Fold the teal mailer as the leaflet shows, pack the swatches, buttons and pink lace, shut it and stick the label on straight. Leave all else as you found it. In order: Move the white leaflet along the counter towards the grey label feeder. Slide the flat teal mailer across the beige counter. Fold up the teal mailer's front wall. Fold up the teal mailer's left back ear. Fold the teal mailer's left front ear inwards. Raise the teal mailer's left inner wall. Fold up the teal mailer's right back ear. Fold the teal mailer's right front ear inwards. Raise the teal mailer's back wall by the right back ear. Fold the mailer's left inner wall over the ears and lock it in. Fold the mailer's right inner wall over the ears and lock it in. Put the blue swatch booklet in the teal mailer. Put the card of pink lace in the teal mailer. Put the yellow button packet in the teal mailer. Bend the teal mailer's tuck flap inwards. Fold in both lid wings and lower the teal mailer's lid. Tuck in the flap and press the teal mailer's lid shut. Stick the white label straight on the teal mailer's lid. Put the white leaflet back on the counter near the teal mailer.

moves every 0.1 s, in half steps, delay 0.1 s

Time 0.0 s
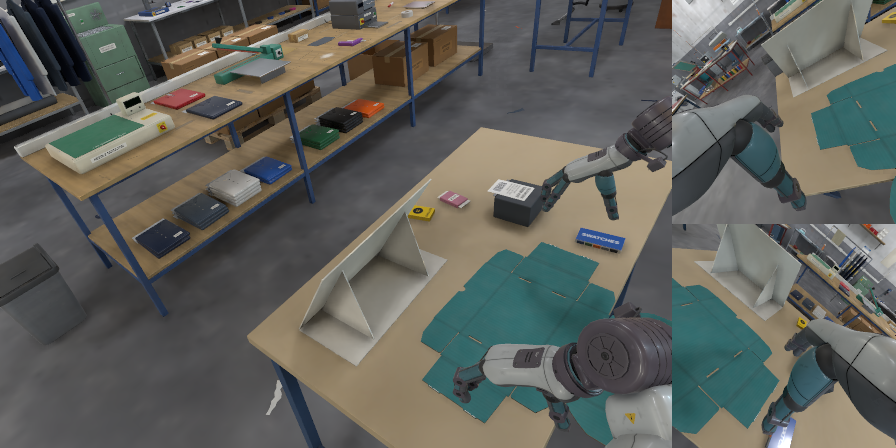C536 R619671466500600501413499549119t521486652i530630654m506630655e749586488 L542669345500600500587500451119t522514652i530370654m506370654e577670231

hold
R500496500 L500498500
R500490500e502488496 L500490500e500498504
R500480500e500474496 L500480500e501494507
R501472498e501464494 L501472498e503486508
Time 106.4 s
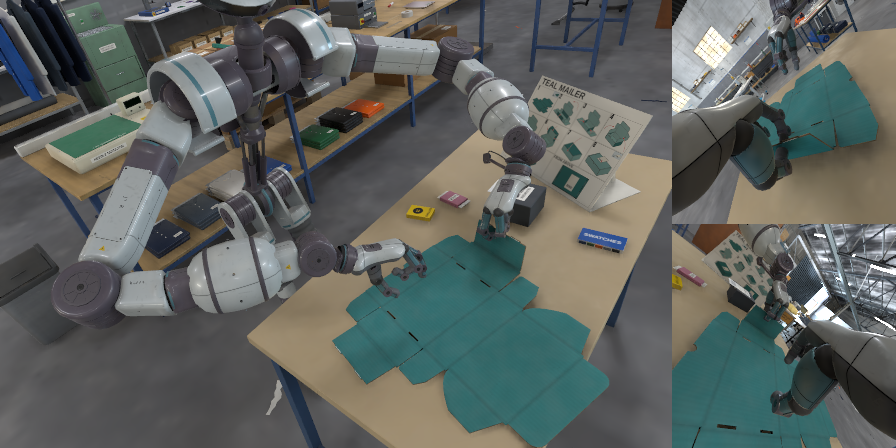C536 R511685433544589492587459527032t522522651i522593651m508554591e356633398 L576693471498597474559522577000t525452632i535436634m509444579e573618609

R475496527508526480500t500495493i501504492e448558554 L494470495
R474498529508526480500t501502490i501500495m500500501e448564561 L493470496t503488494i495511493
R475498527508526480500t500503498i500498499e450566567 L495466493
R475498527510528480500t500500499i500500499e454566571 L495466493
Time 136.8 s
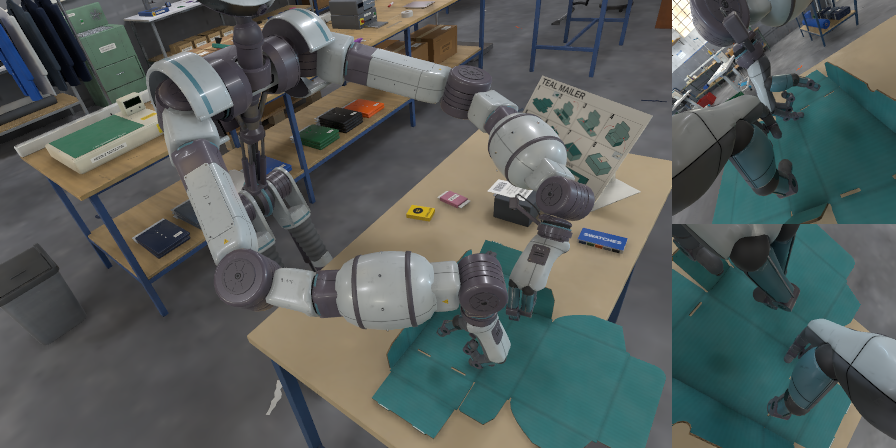C536 R535704397448574541560567455049t521508654i522600655m509554587e435643408 L572693414497600496559505581028t524475634i525409636m509446593e570618542

R500516500515500523500i499516500m500500506 L500494538t500503503i499497503
Ri499519499 Lt497504505i498495506
Ri500520498 L498504499502500501500i498496506
Ri500521498 Lt498502503
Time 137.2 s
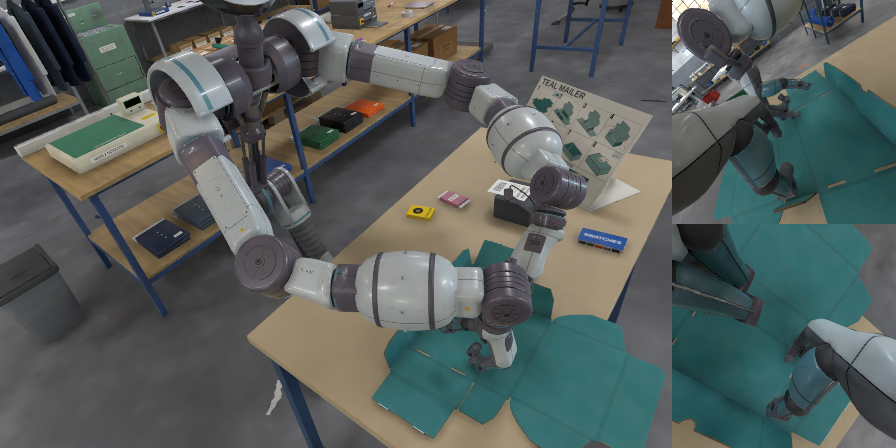C536 R535703397442568545554574459053t521505654i522603655m509554593e442640410 L572692420497600496556505583035t522480638i523403641m509446593e572618548

R494522504i500522498 Lt499501502
Ri499523497
Ri498525496 Lt501501501
R503502499500500500500i498526496 L501502498
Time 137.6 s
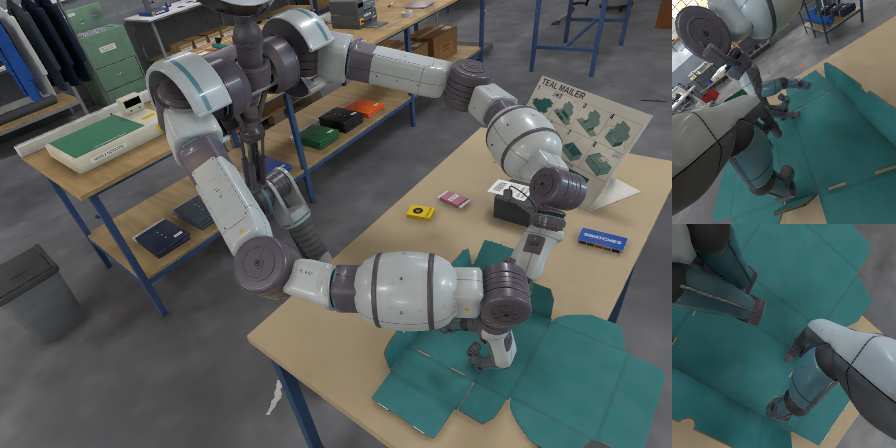C536 R535703397442568545554574459054t521505654i522603655m509554593e442640410 L572692419497600496556505583036t521480640i523403642m509446593e572617548

Ri499527496 L502502496t502500500
Ri499525495 Lt501500500
hold
R500516500
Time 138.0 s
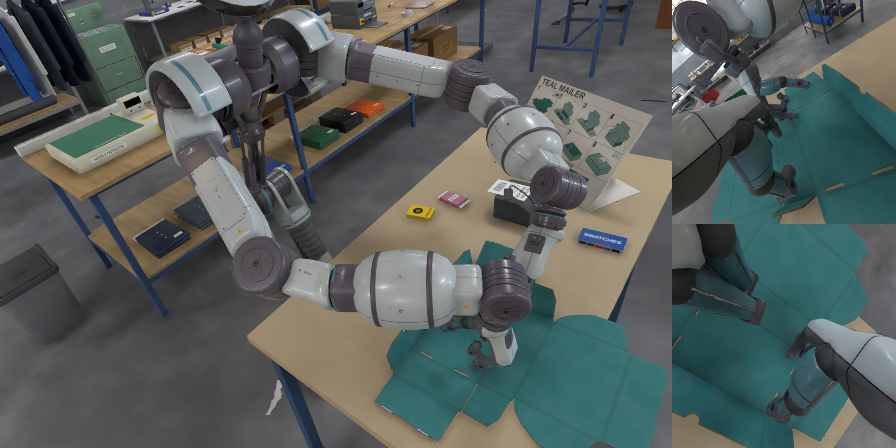C536 R535702397443568545555573459058t521505654i521613654m509554593e442640410 L572691419497600496556505583036t523481641i523403642m509446593e572617548

R497524501502500505500 Lt501496494i501503494
R493536501504500509500 L501506498t500497500i500503500m500500499
R489532503i499519496 L501502521500494500500i500501501
R487510507502502505500 L500494561502486501500t499501503i499499503
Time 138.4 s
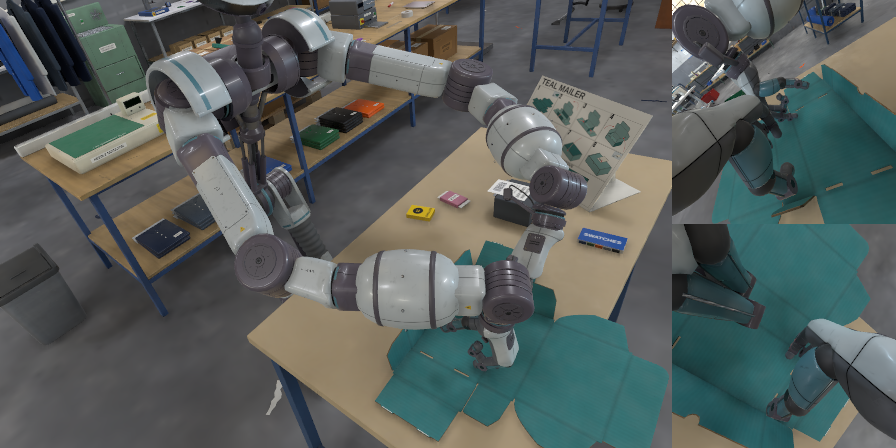C536 R536702397442568545554574459057t521505654i521611654m509554593e443639410 L572691420497600496556505583032t523478639i523406640m509446593e572617548

R486488511496496498500 L501482590502482501500t499504504i499496504
R487470516489488486500i499518497 L499476598500480500500t499506506i499495506m500500501e526466617
R494464520485478472500t500499500i500500501 L492478595500480500500t499504504i499497504e519462611
R498470526484468465500t500506500i501479504m500500499 L486482589502478501500t499505507i499496507
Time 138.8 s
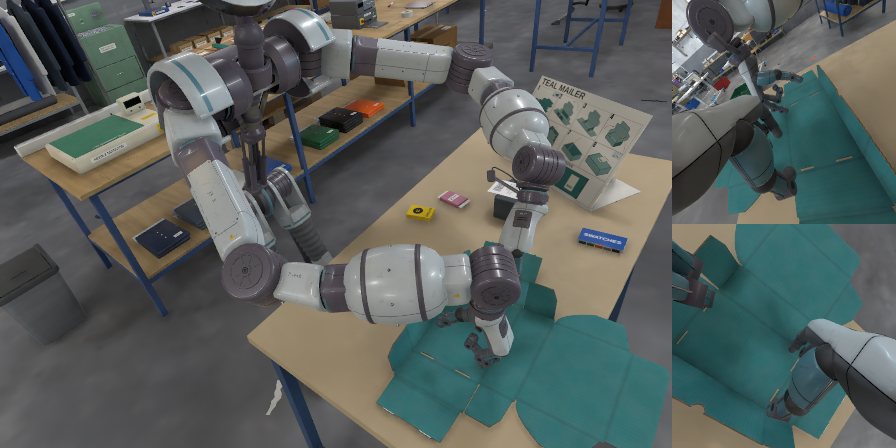C536 R535696399448578534567562459067t521504653i521628652m509554593e432641406 L572686441499600496542504591040t522483645i522400647m509446593e578610575

R499482529483460462500t501515500i502470504m500500496 L474496577504474500500t500501503i500498503
R501482528483456460500t500501500i500496501m500501500 L464504556504470497500t500502505i500496506
R502488526488454462500t500498499i500503499m500500501e433510486 L453510539504468497500t498502504
R499502524493448470500i499503499e445508490 L448514532504466497500t497502503
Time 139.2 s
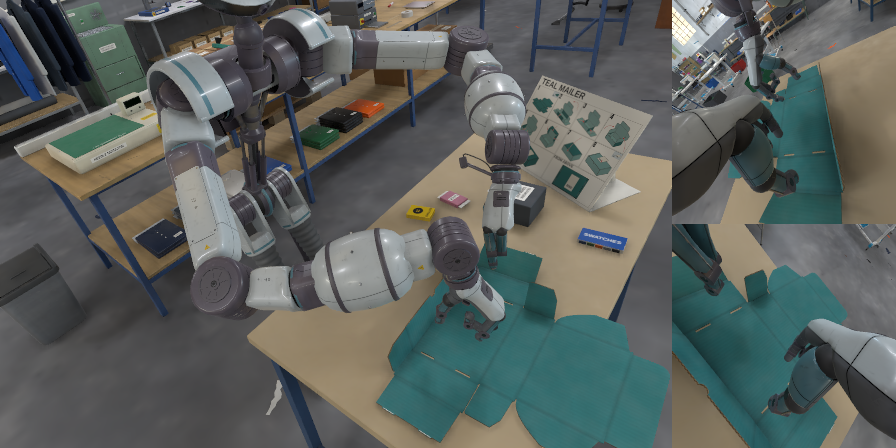C536 R536692403464593511589538475050t522511654i522609656m509555591e421644403 L566686454501600498524502597045t522486651i522396653m509446593e579606588

R498508521498442474500t500499500i500498500m500500501 L445514528502466496500t500502502
R499512520500440478500t500502500i500498500 L445514528502466496500t502501501
R498512517499440479500t500507500i501494500m500500498 L444516530502466496500t502501500
R497514519498440481500t500501500i500501500m500500501 L447514529502466496500
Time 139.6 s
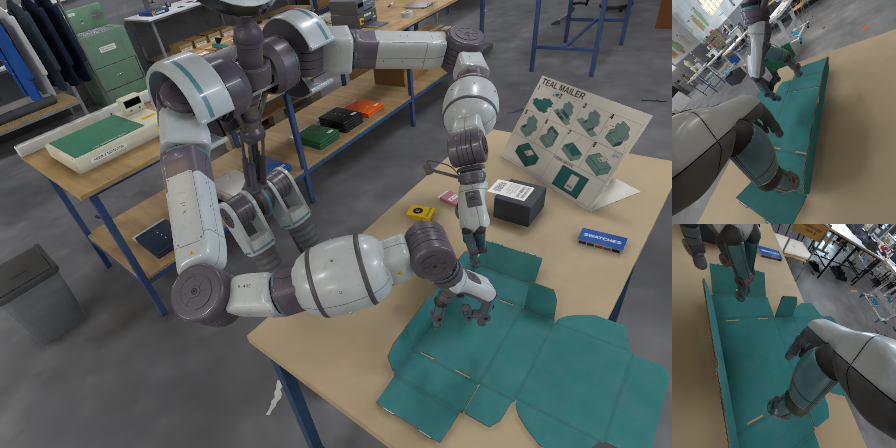C536 R536693407481598495597520516052t522510653i521609655m508554593e411646401 L554688460504600500498500600048t521488653i522395655m509446593e578608594

R495514518498440481500i500499500m500500501 L454512524502470496500
R497512514501440480500m500500501 L467508517502476496500
R498512513501444480500t500499500i500498500 L479506510501486498500
R498514513500450482500 L491506504
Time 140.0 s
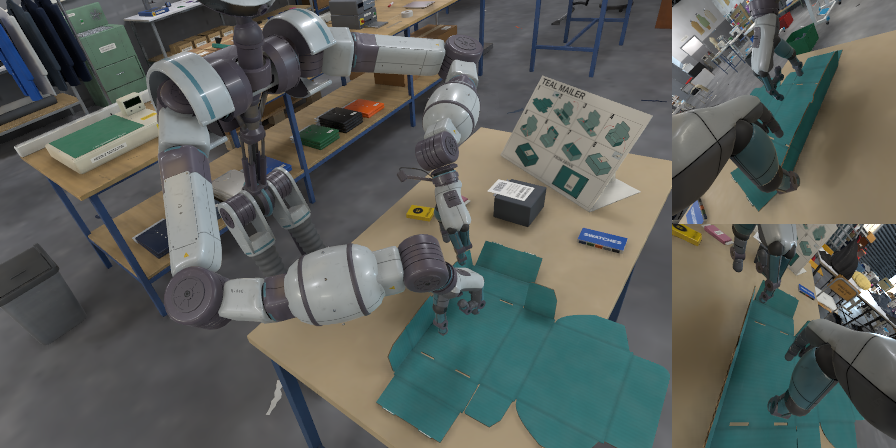C536 R537695411500599489581507558050t522510653i522607655m508554593e406647402 L545690465507600501478500597048t522489653i522395655m509446593e577614596

R499518511500458487500i500499500
R501526507500470491500
R500538504500482496500 L500502500
R497550501e500512509
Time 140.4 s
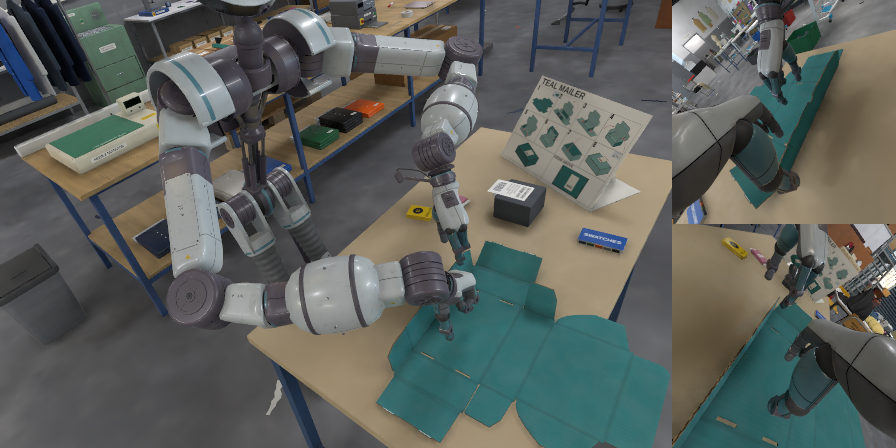C536 R537700413512599490563500578049t522510653i522606655m508554593e406649403 L544690465507600501477500597048t522489653i522395655m509446593e576615596

R497556501e499512511
R497556501e501516512
R499552502
R500550500
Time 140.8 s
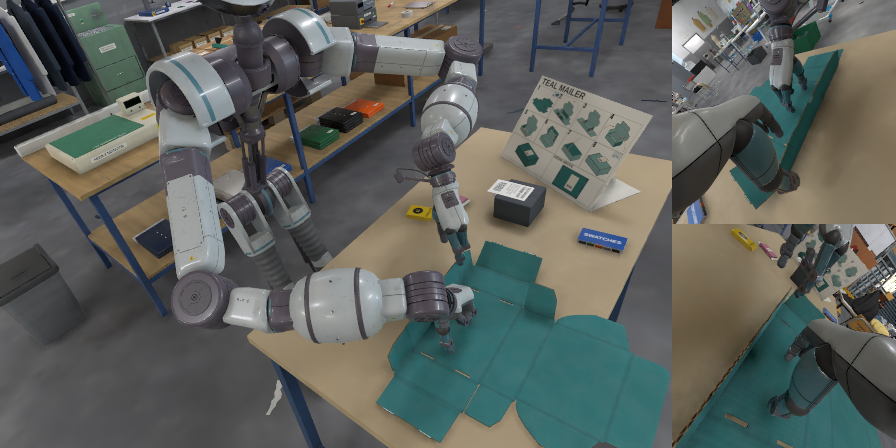C536 R537711413512599490561500579050t521510653i522606655m508554593e406652405 L544690465507600502477500597048t522489653i522395655m509446593e576615596

R498552499500500500500
hold
R500552496t501503501
Ri501502500
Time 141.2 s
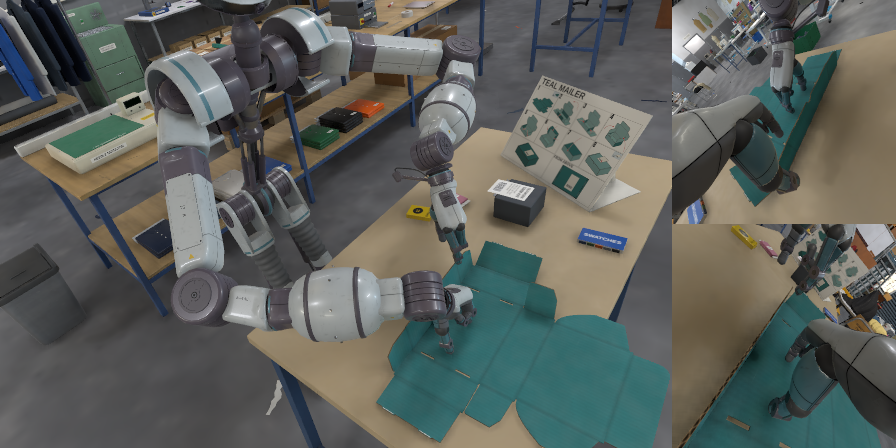C536 R536711414513599490562500579051t520508653i520604654m508554593e407653406 L543690466507600501477500597048t522489653i522395655m509446593e576615596

Rt502504501
hold
Rt502505501i501503501
Rt503505501i502503501 L509498491
L510498489
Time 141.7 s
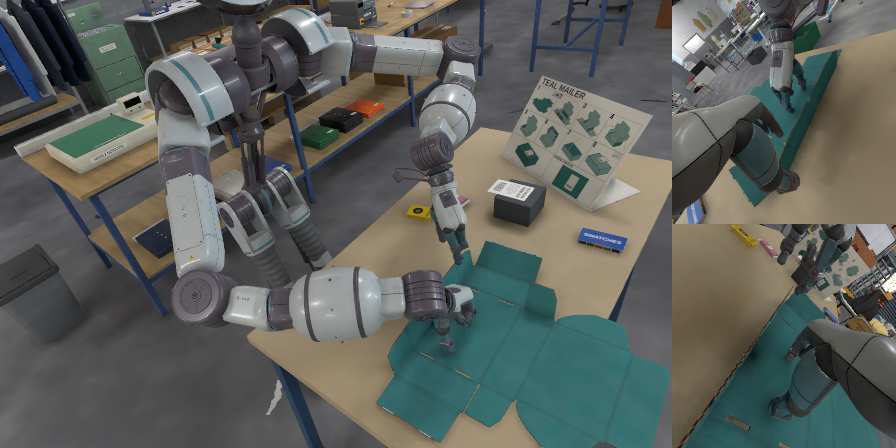C536 R537711414513599489562501579051t520508653i520604654m508554593e407653406 L543690466507600501477500597048t522489653i522395655m509446593e576615596

Rt503505501i502503501
Rt503506501
hold
Ri502503501
L509500491500504500500
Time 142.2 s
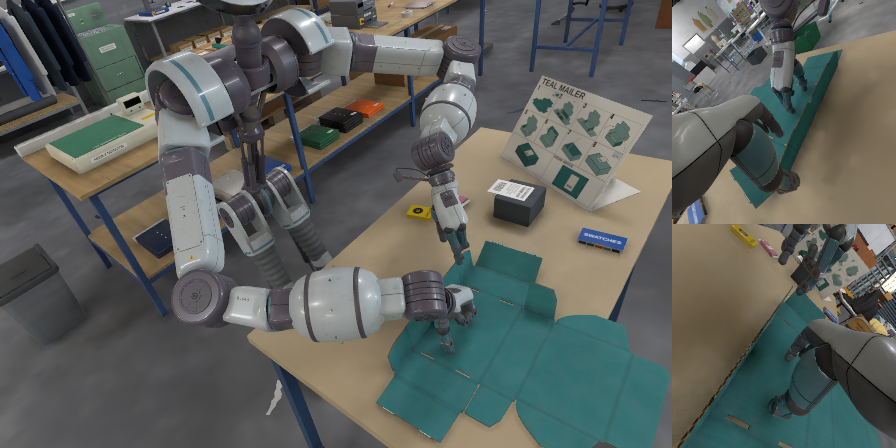C536 R537711413513599489562500579050t521509653i521605655m508554593e407653406 L544690465507600501477500597048t522489653i522395655m509446593e576615595

Ri502503501 L516498486500512500500
Rt503506500 L522502480502522501500e508476493
Rt501504500i501500500 L524514476502530501500e508474488
Rt501506500i501495500m500500497 L524530476499532502500
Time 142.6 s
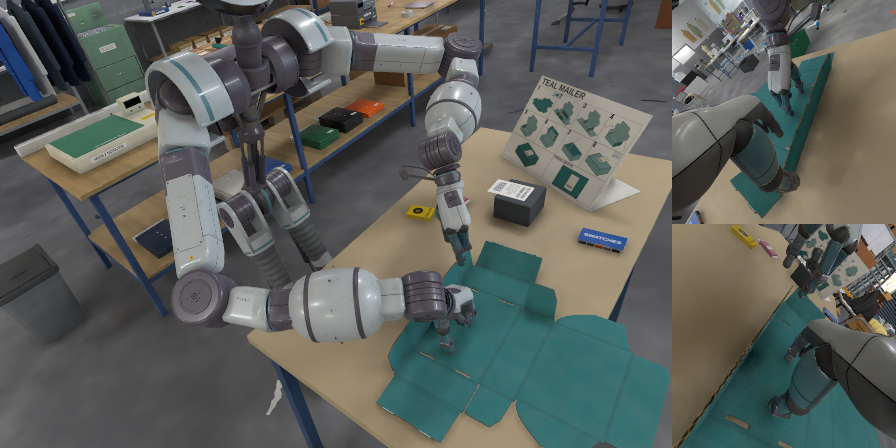C536 R537711413513599489562500579050t521510653i522605655m508554593e407653406 L546689463507600501489500599048t522489653i522395655m509446593e577613594

Rt501510500i501491500m500499496 L516550481499526502500
Rt501509500i501493500m500500496 L512554486502524501500
Rt501508500i501496500m500500496 L508540488502528501500
Rt501507500i501497500m500500496 L509518487499536502500
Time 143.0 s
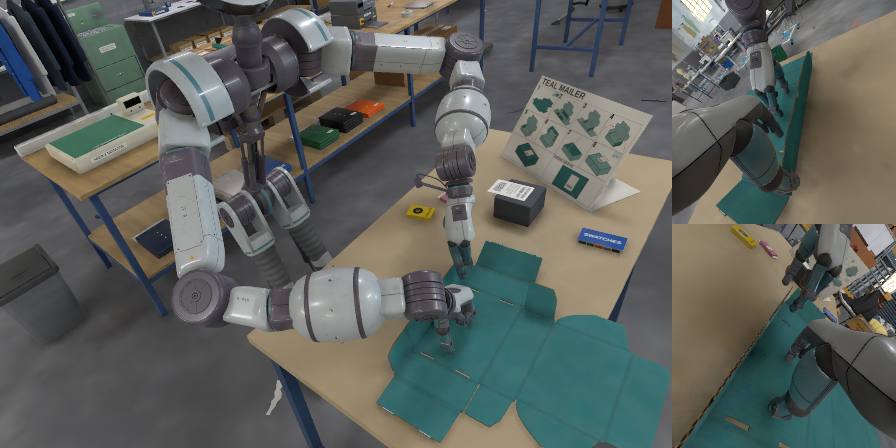C536 R537711414513599490562500579051t520508653i521604654m509554589e407653406 L548698460507600500510499599048t522489653i522395655m509446593e578612591

Rt501506500i501498500m500500496 L509508487499544502500
Rt501505501i501499501m500500499 L511502483502550501500
Rm500500501 L515500480502550501500e506476462
Rt501504501i501500501m500500503 L516500477501550503500e501494462
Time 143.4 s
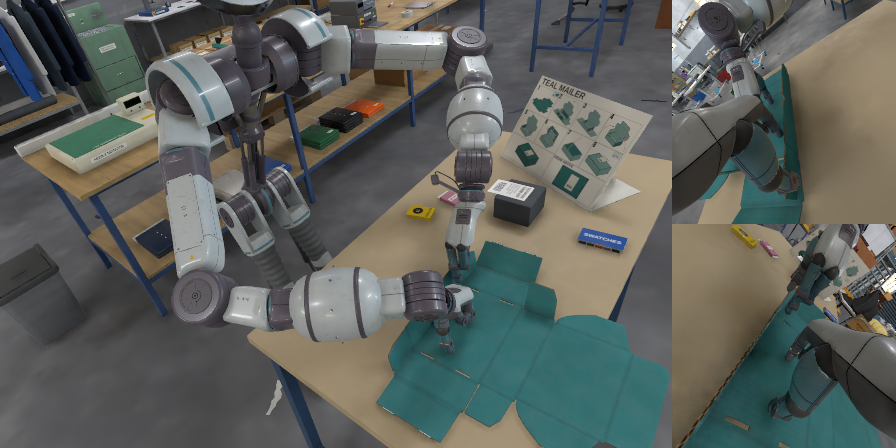C536 R537711414513599489562500579051t520508653i521604654m509554585e407653406 L549699458507600497543500590048t522489653i522395655m509446593e579607586

Rm500500503 L516500470501552503500t499499500
Rm500500503 L512498463497550505500
L505492460488540514500
Rm500500502 L501486462481532524500t498498500
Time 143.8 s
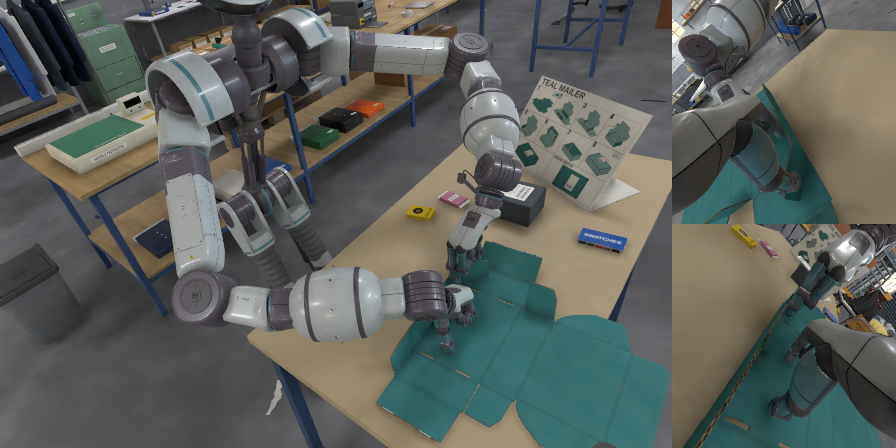C536 R537711414513599489562500579051t520508653i521604654m509554589e407653406 L551698452503600492573504569049t522489653i522395655m509446593e579609578

Rt501503500 L497484467478526529500
L490486472481528528500e485550477
Rm500500501 L477492479491540518500e489530452
L467500485501546503500t499497501e491508435
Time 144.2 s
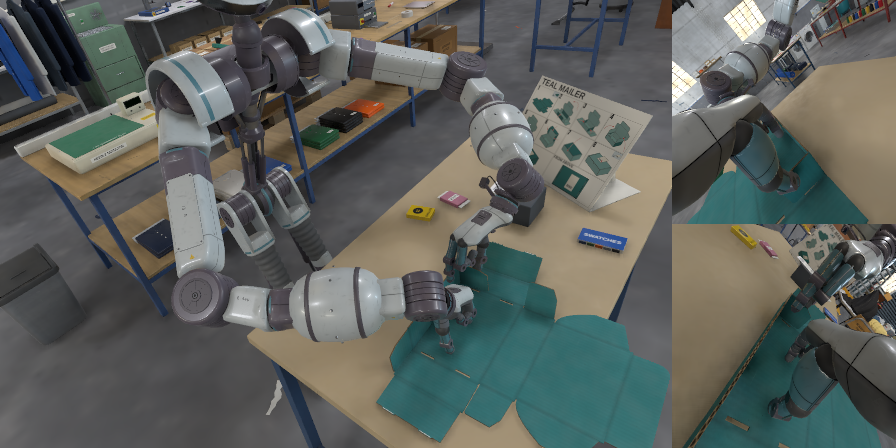C536 R537711414513599490562500579051t520507652i521604654m508554590e406654406 L547693446479596480585528545048t521489653i522395655m509446593e575622571

L461510489507542486500e497484436
L460516491511532470500t499498500
L458522494514524460500
L465524489515510458500
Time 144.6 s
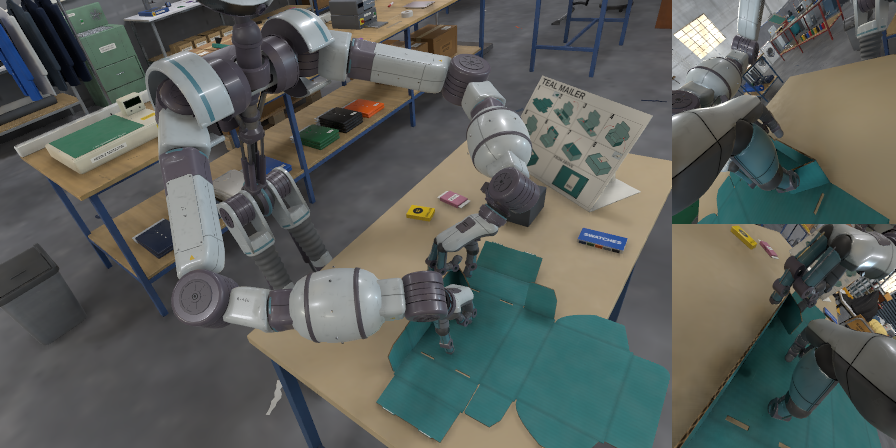C536 R537711414513599490562500579051t521508652i521604654m508554591e407653406 L539694446490599489596513524047t521488654i522395655m509446593e575619561

L477524475512486468500
L489522465506466483500e500476478
L499518463502456496500t500499500e502490496
L508506468497456505500e503498511
